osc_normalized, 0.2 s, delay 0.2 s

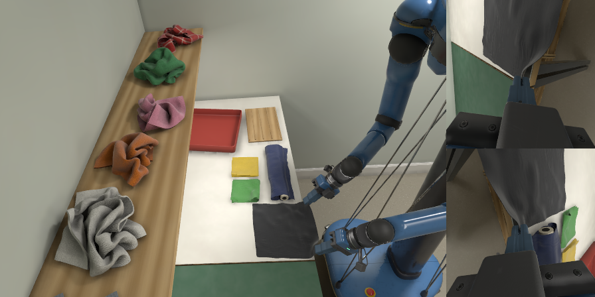R 397 -5 793, 68 12 -73, 73 0 68, 2. L 395 213 799, 72 -13 -68, -68 1 -73, 2. Base. Camera 643 807 1855, 6 -73 -68, -100 -1 -8

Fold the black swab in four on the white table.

[0.051, -0.001, 0.067, 0.006, 0.096, -0.010, 1.00, 0.056, -0.005, 0.059, 0.015, 0.109, 0.001, 1.00, 0.000, 0.000, 0.000]
